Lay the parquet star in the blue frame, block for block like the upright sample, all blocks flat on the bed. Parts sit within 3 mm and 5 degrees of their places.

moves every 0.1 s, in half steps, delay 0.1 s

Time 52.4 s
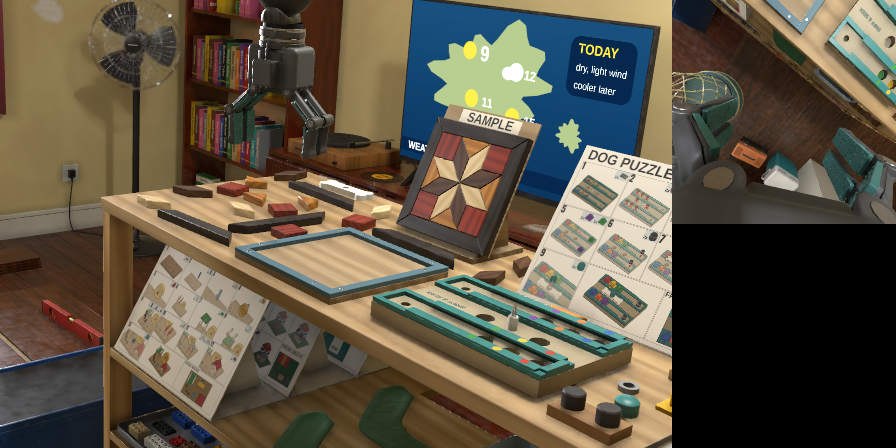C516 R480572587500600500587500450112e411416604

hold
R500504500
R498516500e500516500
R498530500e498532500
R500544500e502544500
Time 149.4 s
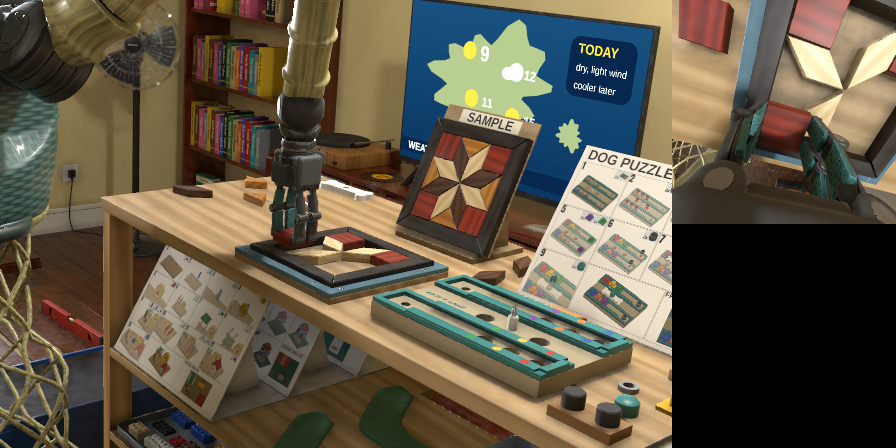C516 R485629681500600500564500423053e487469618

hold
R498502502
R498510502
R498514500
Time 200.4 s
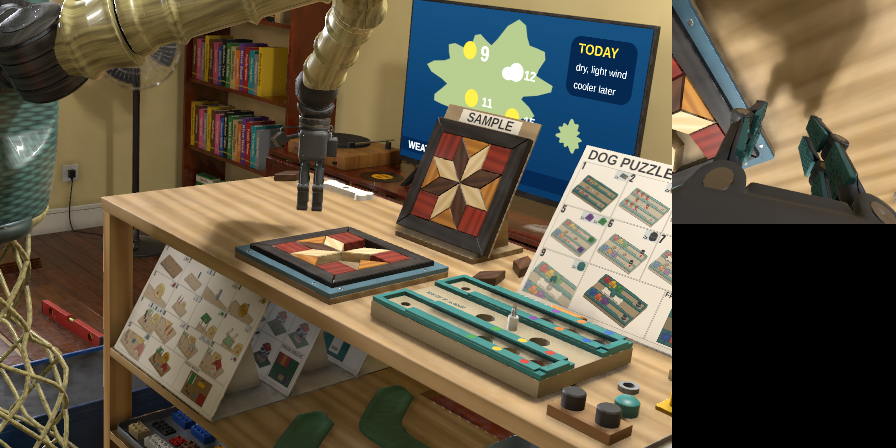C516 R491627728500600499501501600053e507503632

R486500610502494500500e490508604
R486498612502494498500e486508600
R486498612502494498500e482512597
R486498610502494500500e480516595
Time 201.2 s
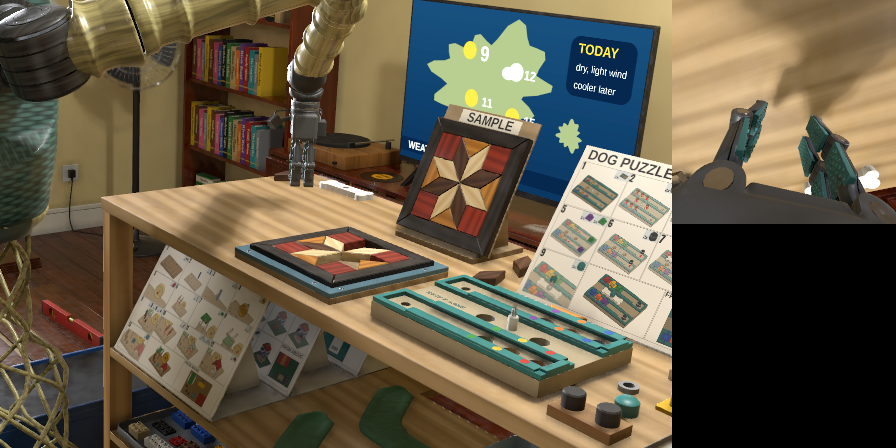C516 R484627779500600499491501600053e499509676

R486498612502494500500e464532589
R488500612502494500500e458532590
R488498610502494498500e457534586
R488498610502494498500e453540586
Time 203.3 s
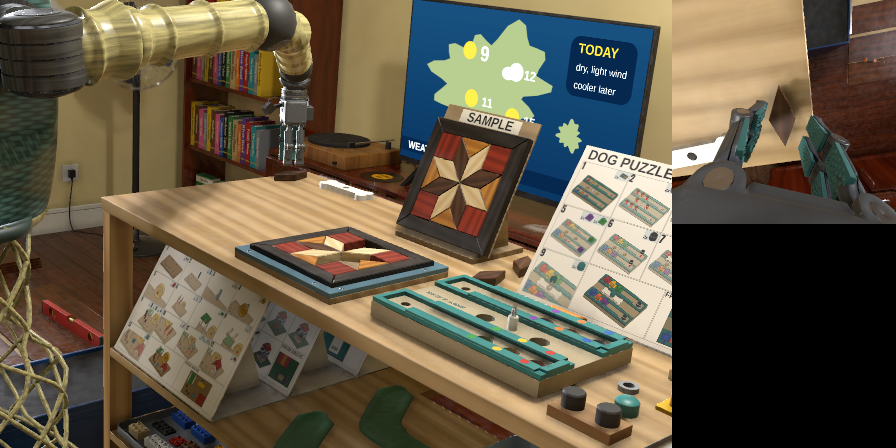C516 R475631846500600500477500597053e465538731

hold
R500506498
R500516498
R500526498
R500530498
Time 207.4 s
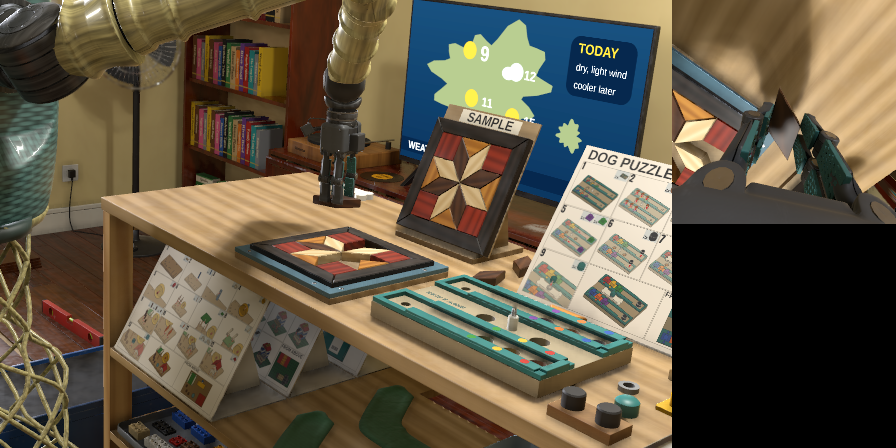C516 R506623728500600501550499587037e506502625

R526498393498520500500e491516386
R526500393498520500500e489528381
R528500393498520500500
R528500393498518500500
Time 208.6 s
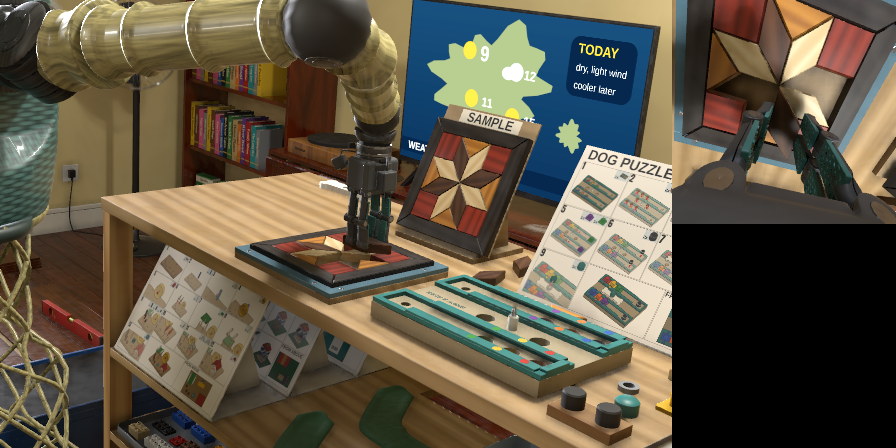C516 R519627674500600501576500565037e495524565

hold
hold
hold
R500506500
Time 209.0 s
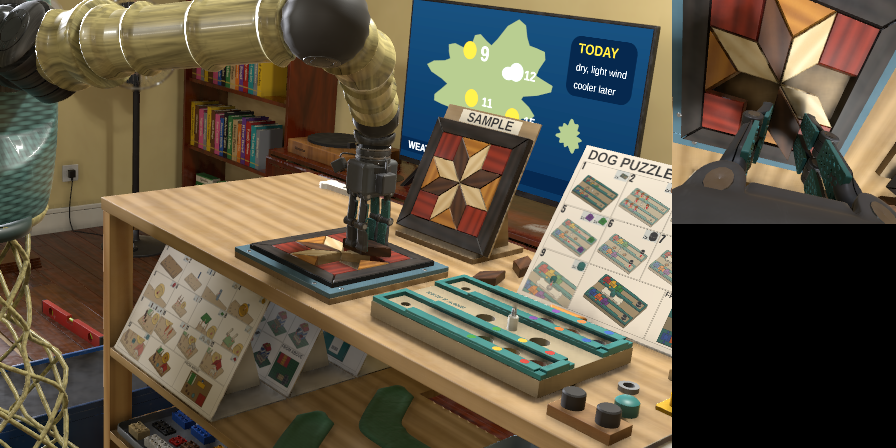C516 R519629673501600500577499564037e495524565

R498512502
R496514502
R498514500
R498516500
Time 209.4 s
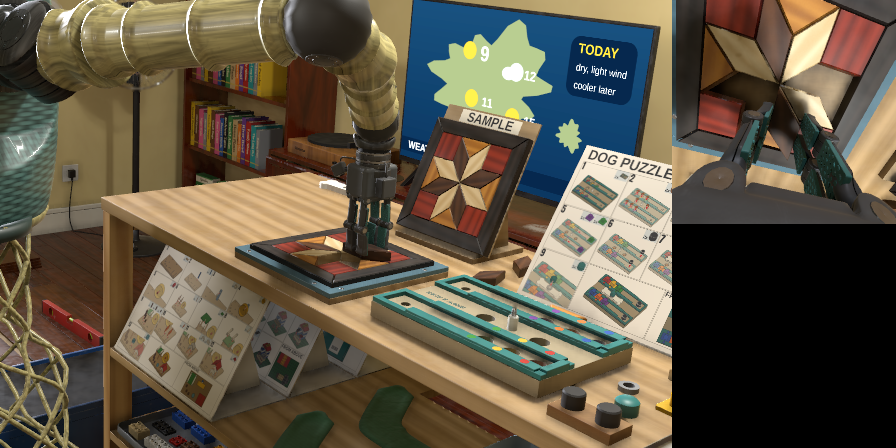C516 R519631673501600500577500564037e496523566

R498514500
hold
hold
hold
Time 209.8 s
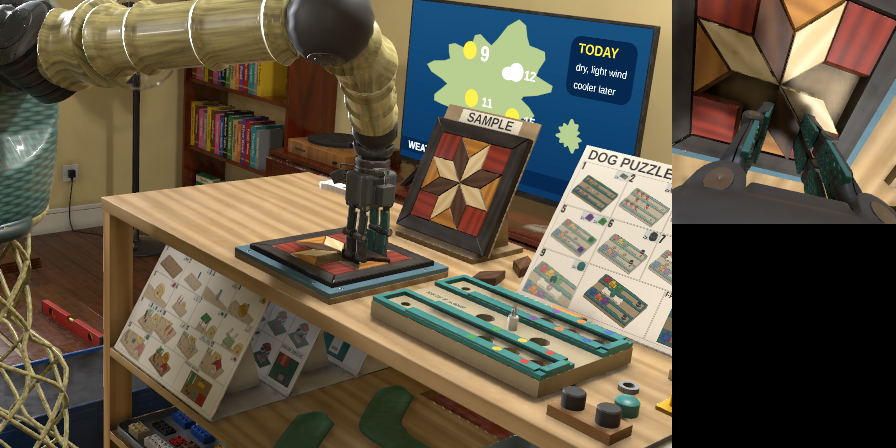C516 R519634673500600500577500564037e496523567

hold
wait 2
R498498502
hold
hold
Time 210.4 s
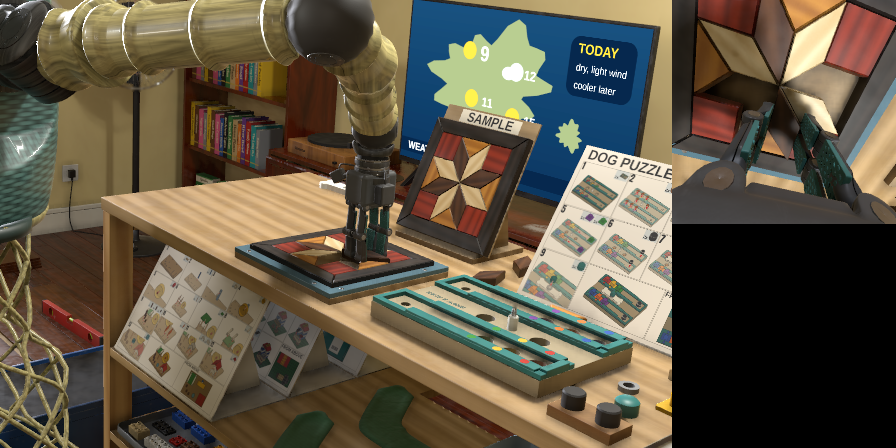C516 R519634673500600500577499564037e496523567

hold
R498500500500500500511
hold
hold
R498498502
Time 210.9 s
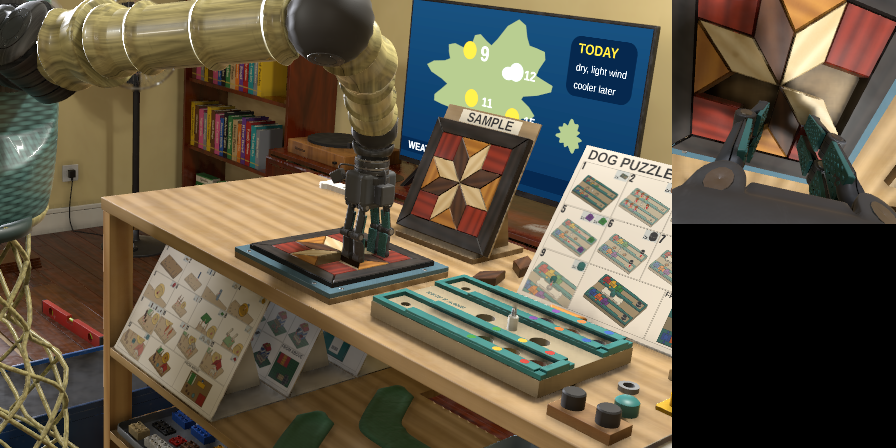C516 R519634673500600500577500564048e496523567

R498492502
R498480502e496502494
R488464506500498500500e493502486
R469446515500494500500e492494490
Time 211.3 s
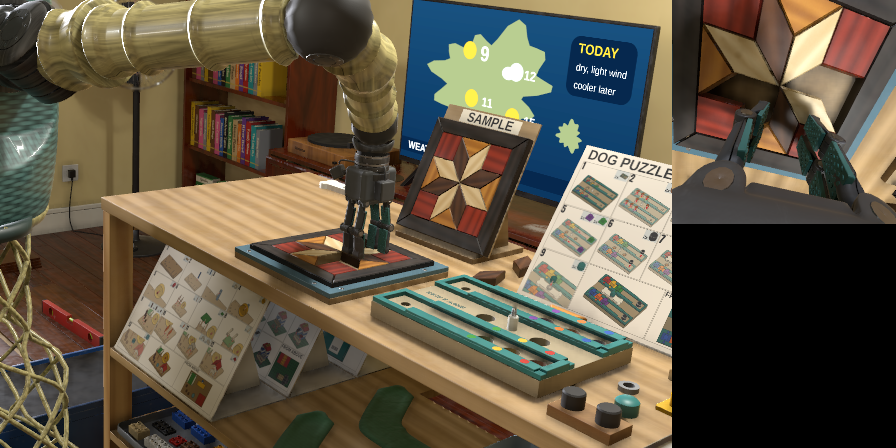C516 R519631673500600500577500564048e496523566

R445446526498488500500e498480502
R422458537498482500500
R408472544500478502500
R404484546500476502500
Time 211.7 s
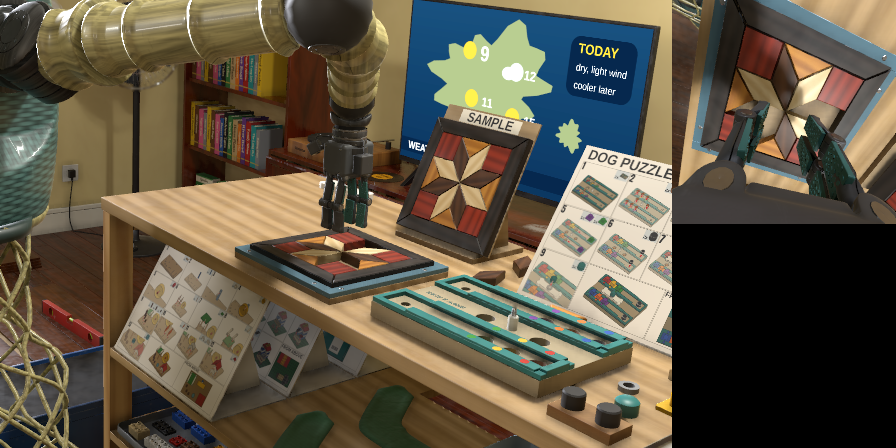C516 R506621679501600500570500572048e496520567

R402492546500476500500e517454565
R402498546500476500500e519456571
R406500544500476502500e517458575
R412500541500478502500e515464575
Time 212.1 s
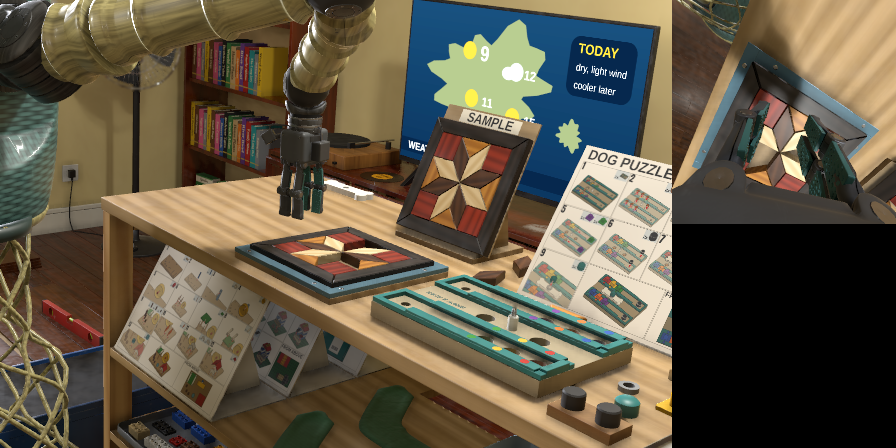C516 R485620689501600500556500583048e499509581

R429500533500482502500
R453500522502488502500
R473500513502494502500
hold
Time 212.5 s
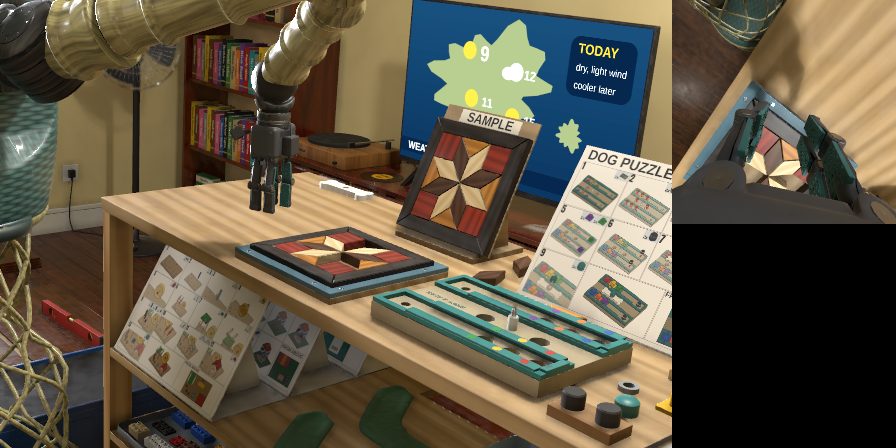C516 R472620695501600500546500589048e501502595

hold
hold
B500500498
B500500493
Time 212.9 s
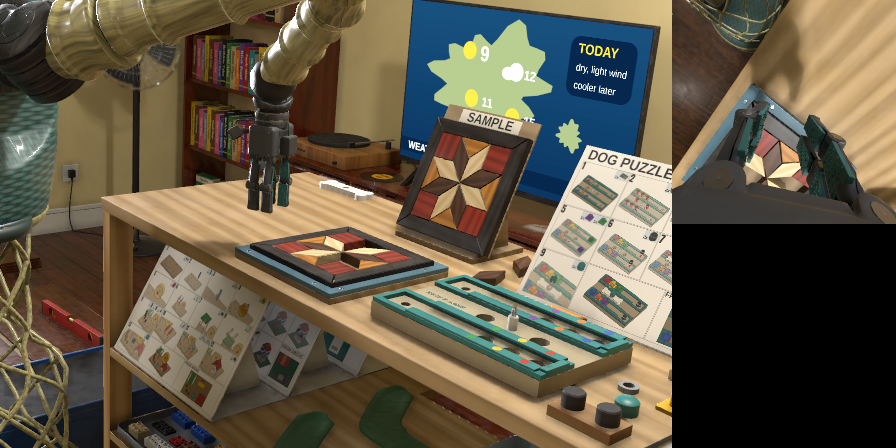C516 R471620695500600500546500589048e501501596

B500500485
B500500476
B500500468
B500500461
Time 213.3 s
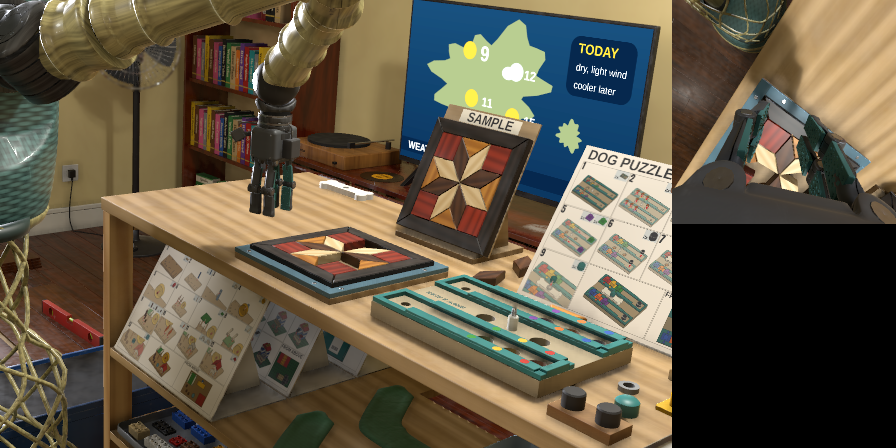C516 R474620688500600500550500586048e499501589

R498500498 B500500454
B500500447
B500500440
R500498498 B499500435
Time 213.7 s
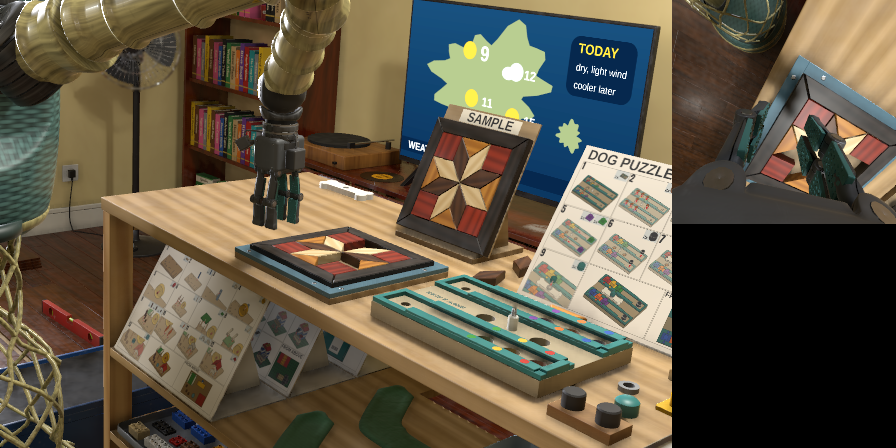C516 R477620666500600500562500578048e489501566

B499500431
B499500426
B499500422
B500500419
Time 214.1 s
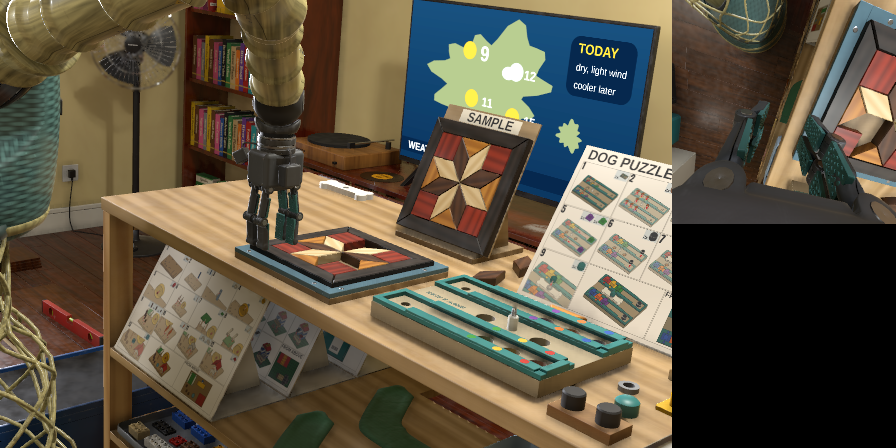C516 R477620639500600500576500565048e467502536

B500500418
B499500416
B499500417
B499500417
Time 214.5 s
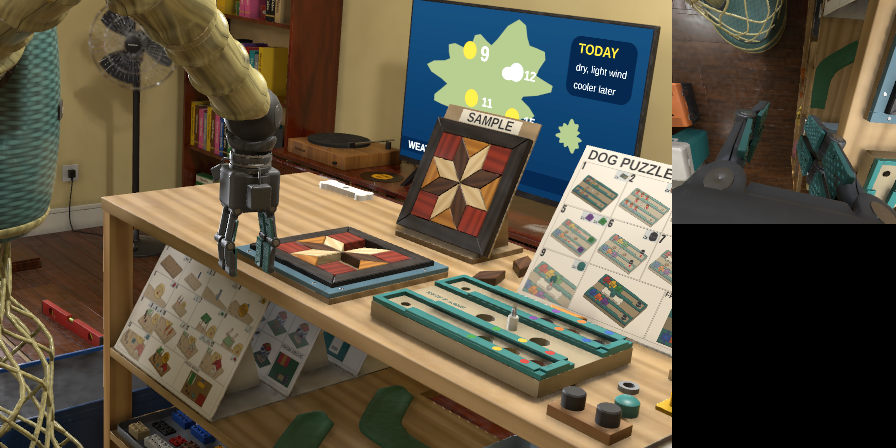C516 R468620600500600500591500542048e435502506

B499500419
B499500421
B499500424
B499499428
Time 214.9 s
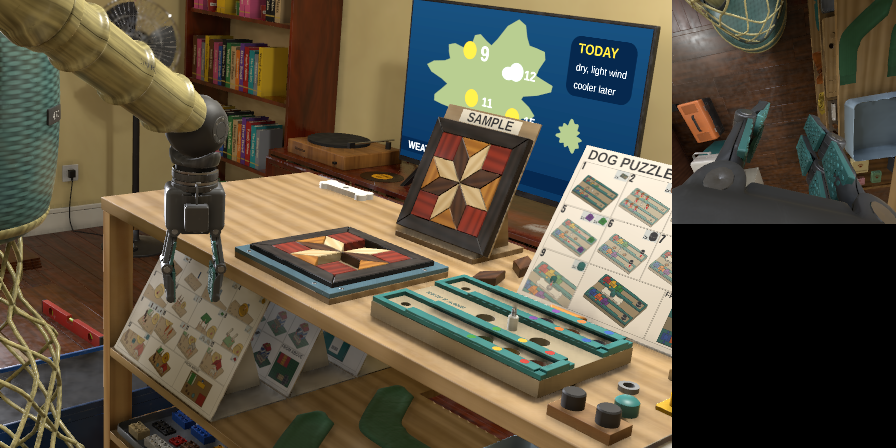C516 R451620568500600500598500519048e395502485

B499499432
B499499438
B499499444
B500499450
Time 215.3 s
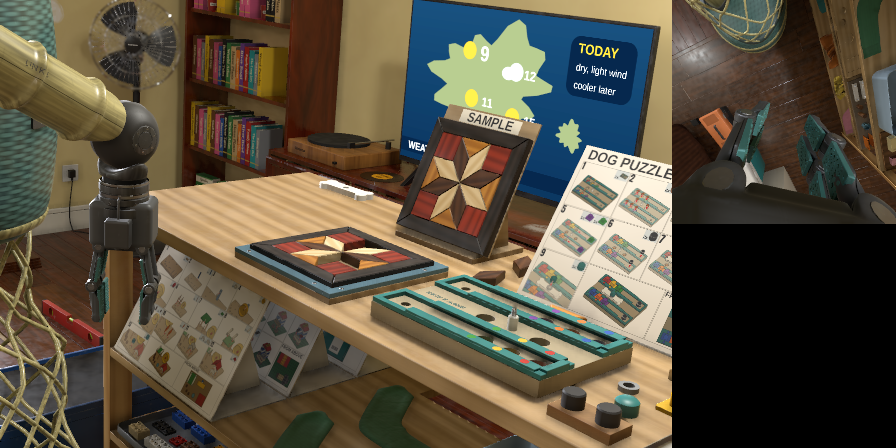C516 R432620547500600500600500499048e360502476

B500499458
R502500502 B499499466
B499499473
R502498504 B500499480
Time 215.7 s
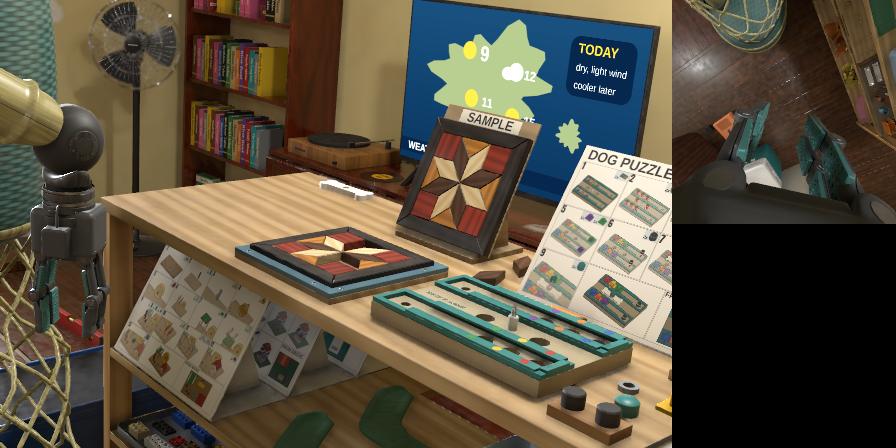C516 R418620535500600500599500487048e336502474

B500499489
R504500502 B502499497
B511499500
B526499502
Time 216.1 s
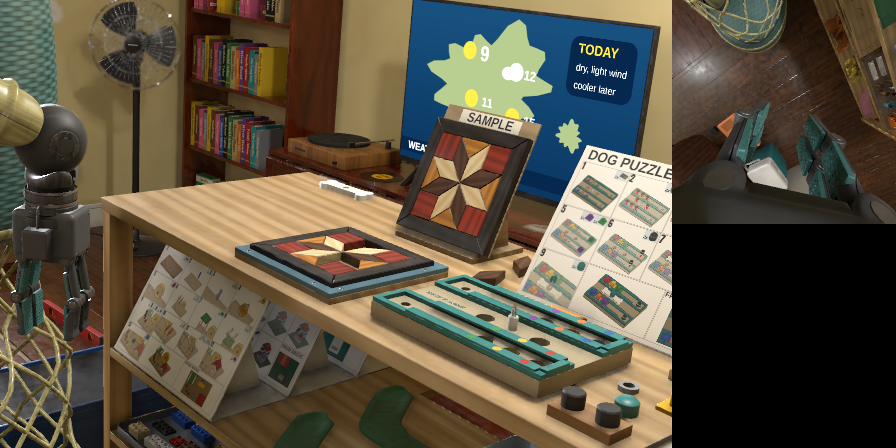C516 R415619533500600500599500484048e330501474

B541500508
B551501512
B555501510
B554501508
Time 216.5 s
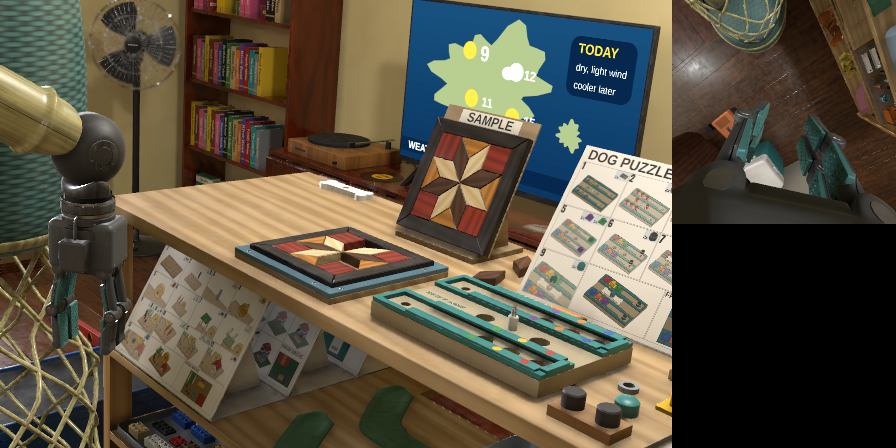C516 R432620524500600500599500483048e342501467

B548501508
B537501508
B523501507
B509501508
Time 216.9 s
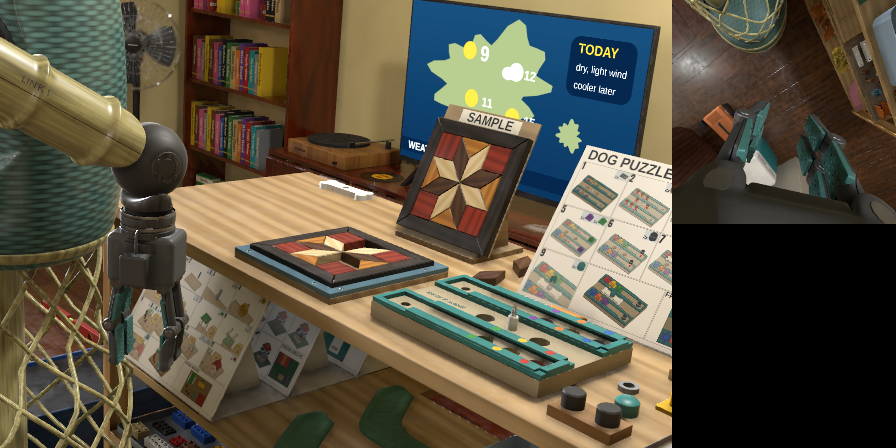C516 R449620516500600500599500484048e362501459

B501501511
B499501518
B500501527
R506504500 B500501538
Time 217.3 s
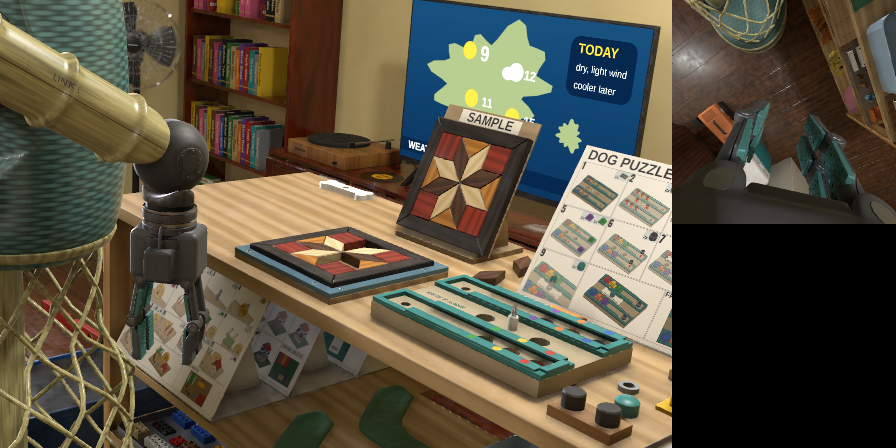C516 R455619521500600500599500489048e371501458

R504502502 B499501548
B499501557
R500496504 B500502564
B500502570
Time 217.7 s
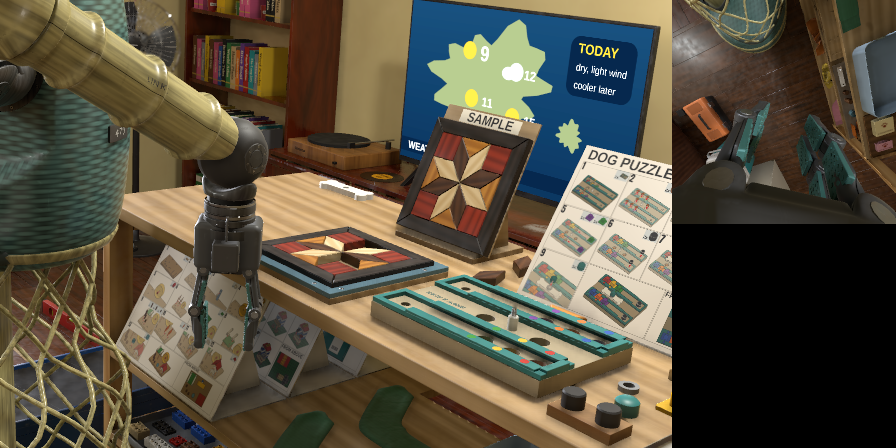C516 R472620536500600500600500504048e397501460

B500502575
R500500502 B500502579
B500502580
B500502579
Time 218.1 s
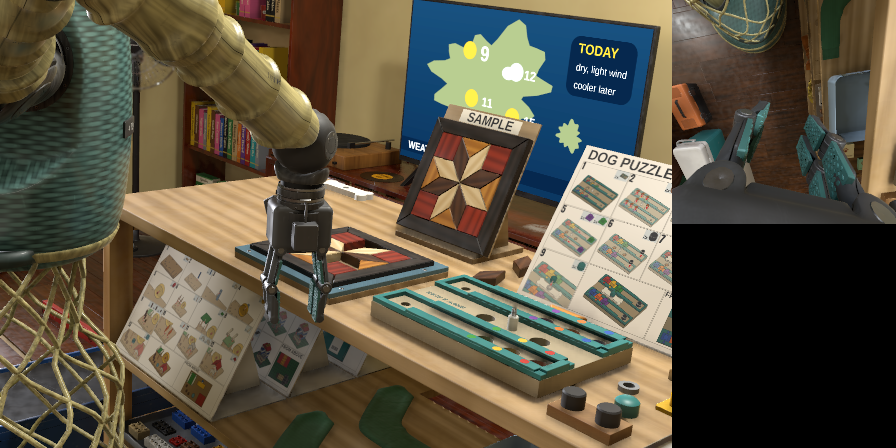C516 R493620563500600500596500527048e435501471

B500501578
B500501576
B500501571
B500501564
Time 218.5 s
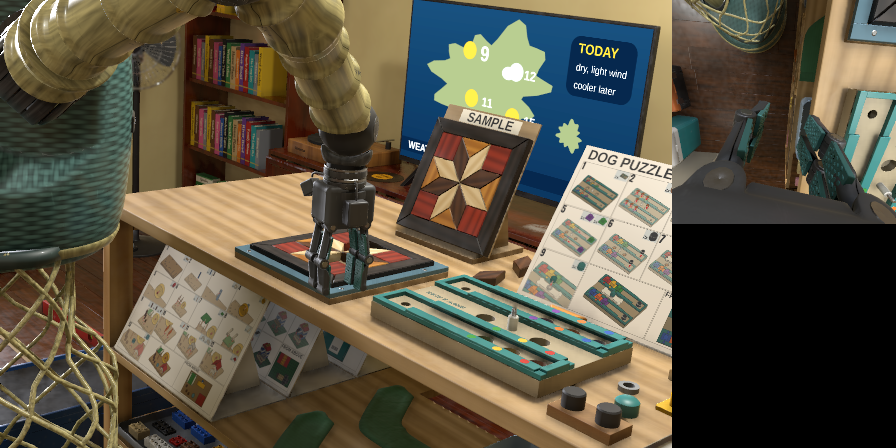C516 R507620594500600500588500548048e472501492

B500501558
B500501549
B500501540
B500501530
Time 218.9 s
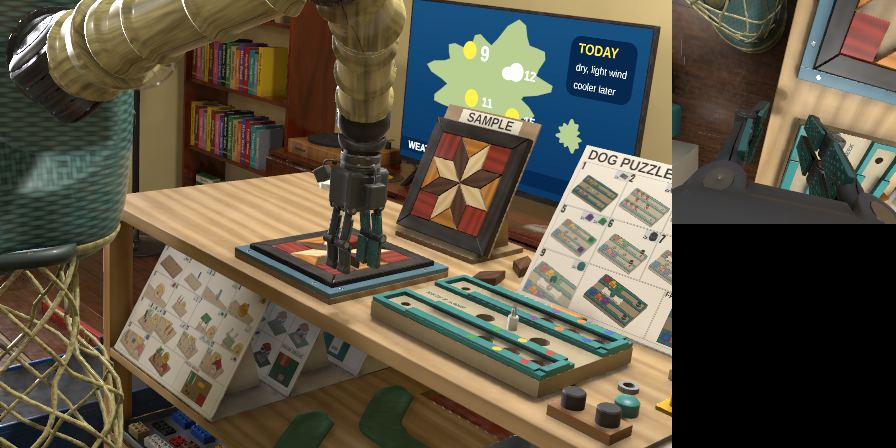C516 R512620615500600500580500561048e496501513

R498498498 B499501519
B499501508
R498500496
hold
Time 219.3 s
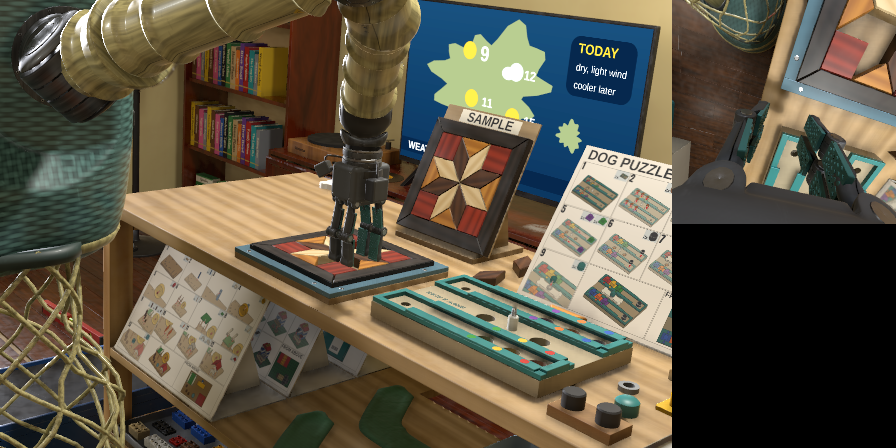C516 R512619624500600500575500566048e503501521

R500500502
hold
hold
hold
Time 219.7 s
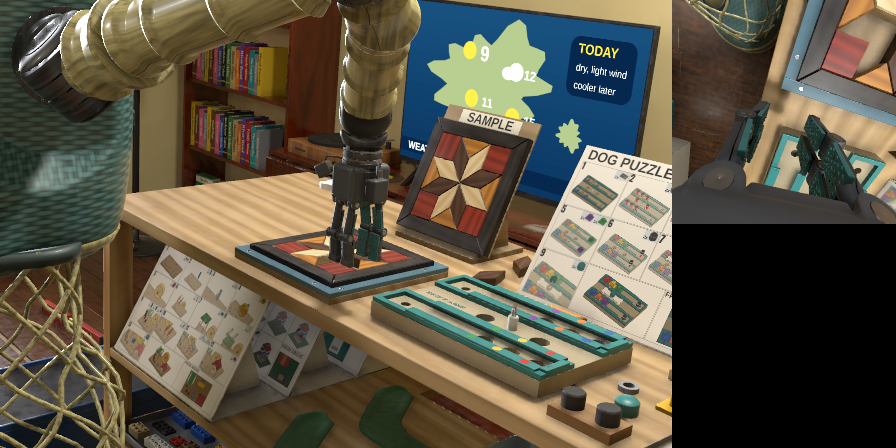C516 R512620624500600500576500566048e503501521

hold
R500500500
hold
R500500500500500500505 B500500500
R510500496
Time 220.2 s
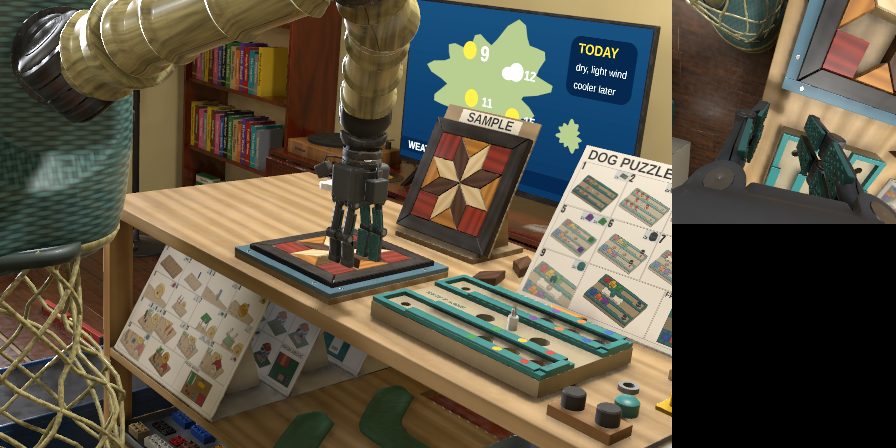C516 R512620624500600500576500565048e503501520

R526500491
R551500478
R573500469e487518473
R592500462e487520471
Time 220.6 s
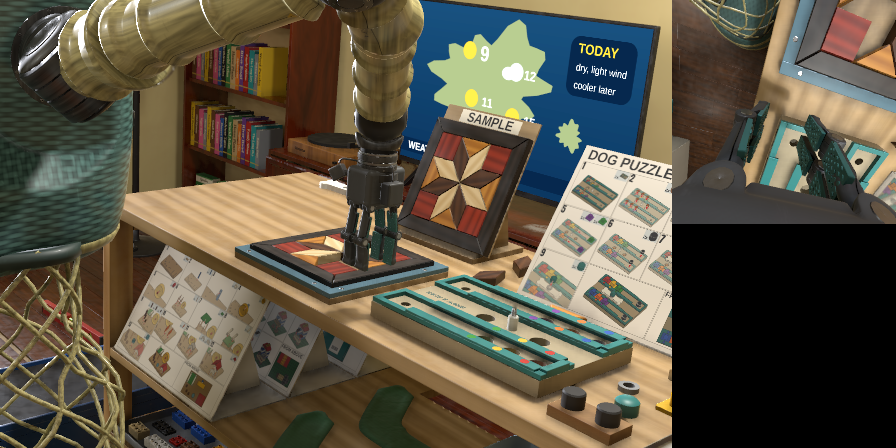C516 R521620620500600500576500565051e502502518

R602500456e491520478
R604500456e495516486
R604500458e500514494
R604500456e504512500
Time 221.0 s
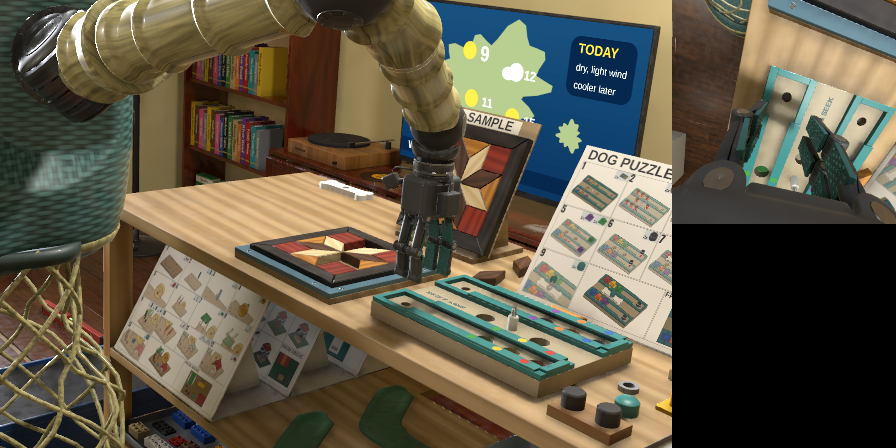C516 R542620611499600500576500566053e500507513

R604500456498502498500e508510504
R602502456
R604500458
R604500458500500498500
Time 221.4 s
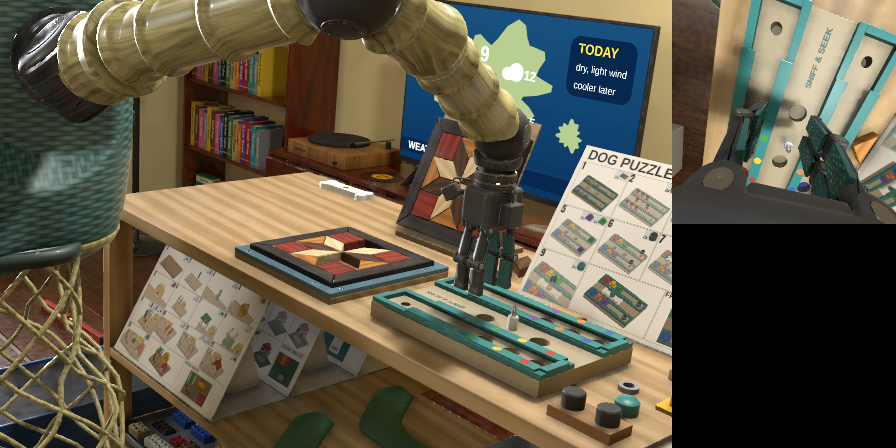C516 R565621601499600500576501565053e501509514

R606500458e521512521
R604500458e525514525
R604500456e527512529
R604500458e531512535
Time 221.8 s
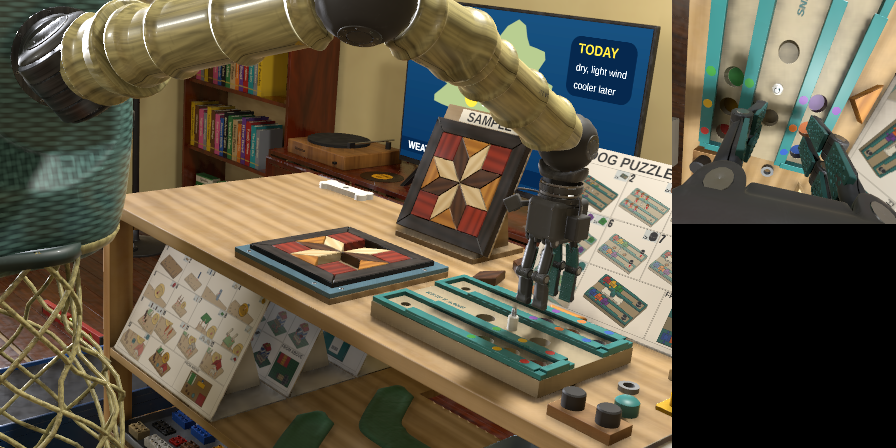C516 R585621593499600500576501565053e506511519

R604500458e534518539
R604500460500502498500e534518543
R604500458e536522547
R604500458e540532552
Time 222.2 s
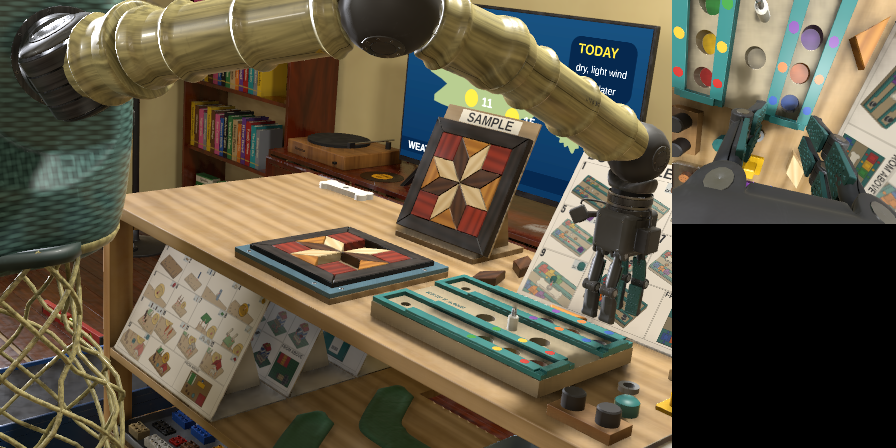C516 R611621582499600501577500564053e513515527

R600502460
R592508464
R583514467
R567526475
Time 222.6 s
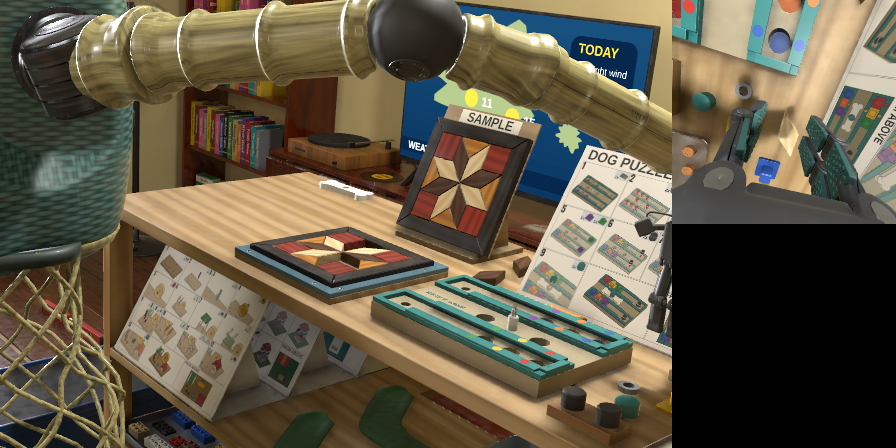C516 R632623573499600501577500564053e522523540

R549534484
R526536491
R508530498
R500516502
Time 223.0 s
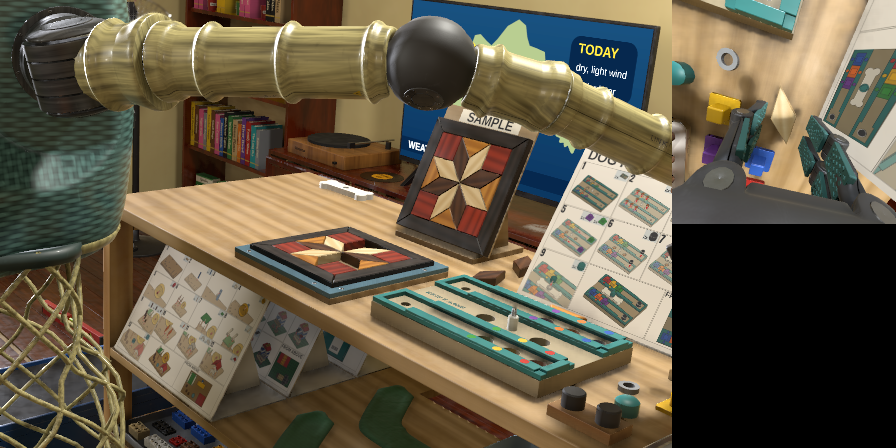C516 R641630569499600501577500564053e528533550

hold
hold
hold
R498508500
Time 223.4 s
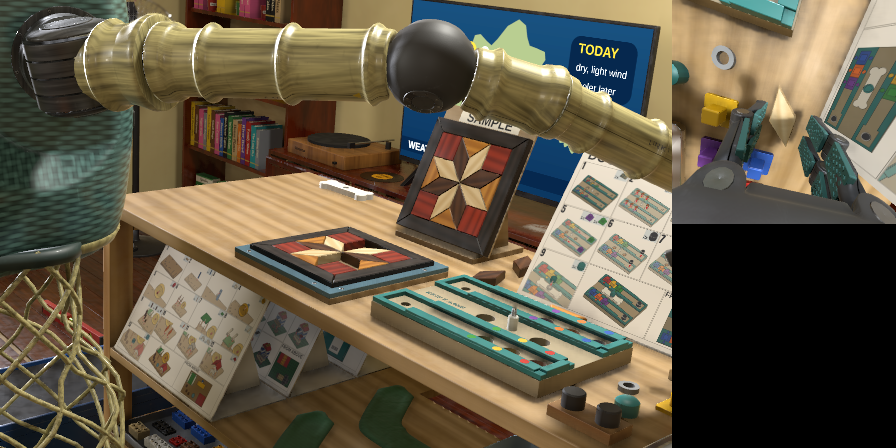C516 R641631569500600500577500564053e529534551

R498516500
R498526500
R500532500
R500528500
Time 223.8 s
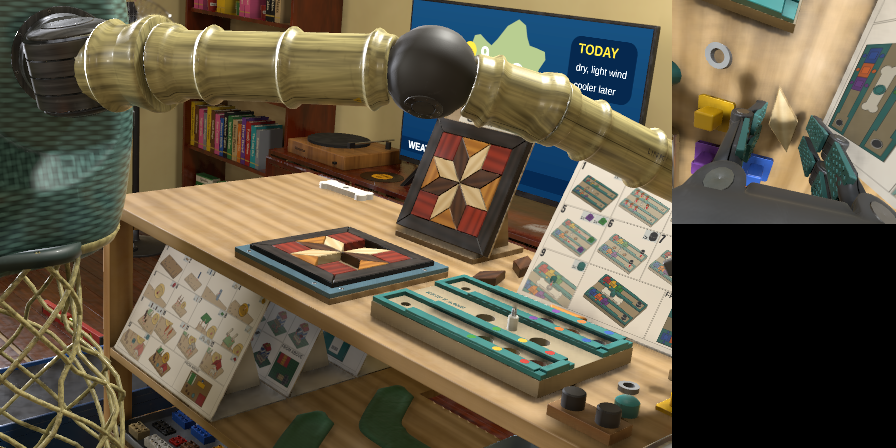C516 R641636569500600500577500564053e529536551

R498518502
R498508502
R498500502
hold
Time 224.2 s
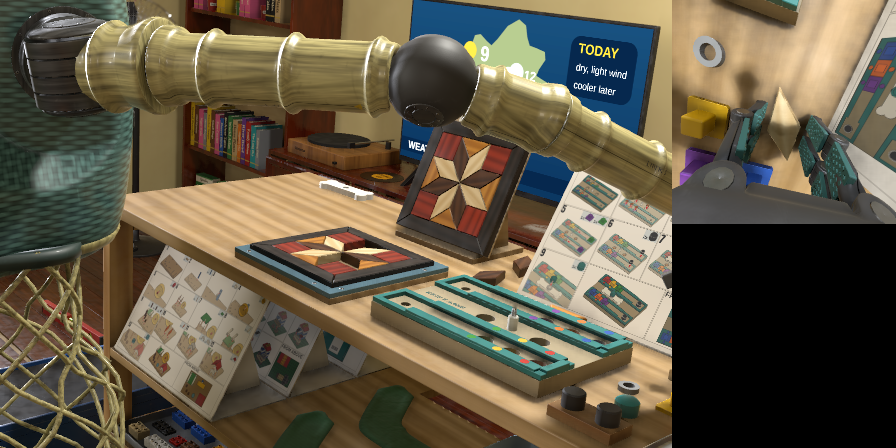C516 R641639569500600500577500564053e530539552

R498498502500500500460
R498498502500500500460
R498498502500500500460
R500498500498500500462
R500496500
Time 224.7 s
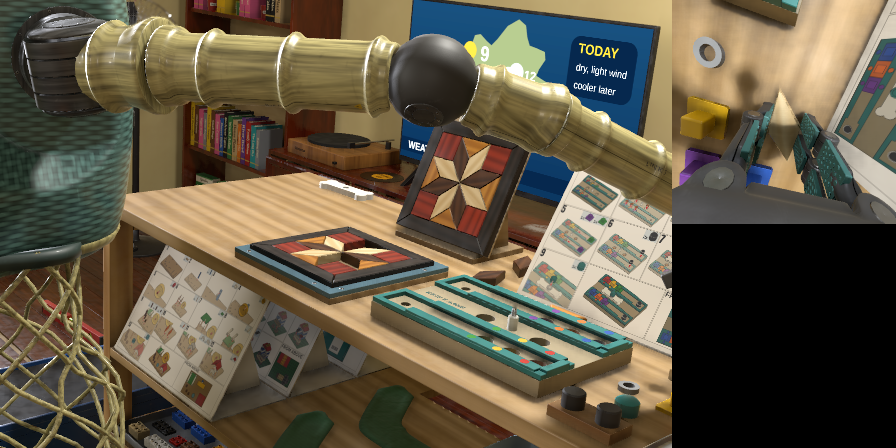C516 R641639569500600500577500564037e530538552

R498484502
R496468504
R486446511500502500500e487466475
R471432521500504500500
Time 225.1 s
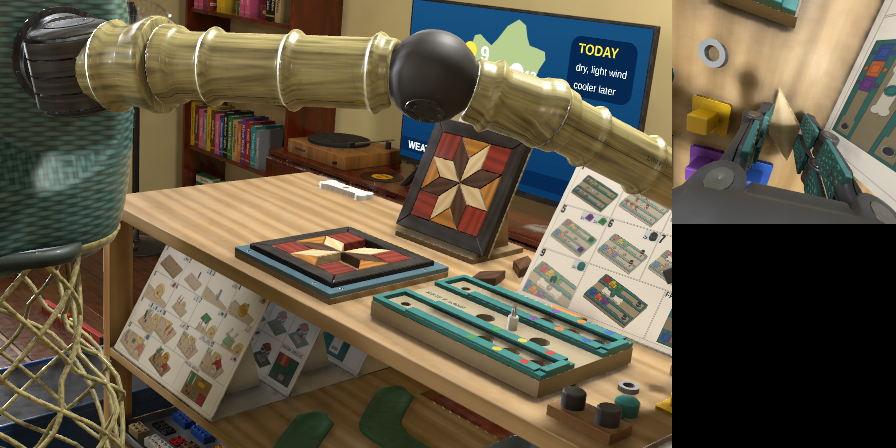C516 R641637569500600499577500564037e529536552

R448436538502508500500
R428452555502512500500
R415474563500514502500
R413490567500516502500e473456467
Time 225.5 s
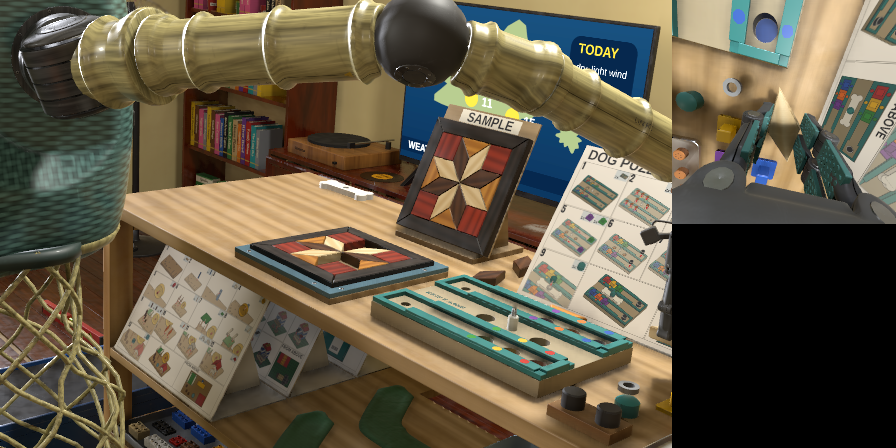C516 R631624577501600500580499559037e523523542

R413500569500516502500e477468471
R411500567500516502500
R411498567502516502500
R411500569502516502500
